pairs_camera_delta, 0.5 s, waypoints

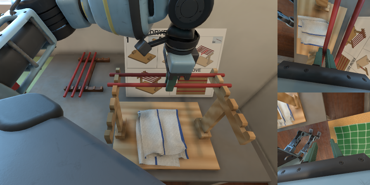R 448 160 166, -18 55 81, 98 12 14, 40. L 89 -22 387, 0 64 76, 1 -76 64, 11. Base. Head 31 50. Camera 512, 0 -64 -77

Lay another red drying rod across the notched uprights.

R: position x=+0 y=+0 z=+0 | L: position x=+0 y=+0 z=+0 grip=+15 | base forward=+0 left=+0 turn_left=+0.0
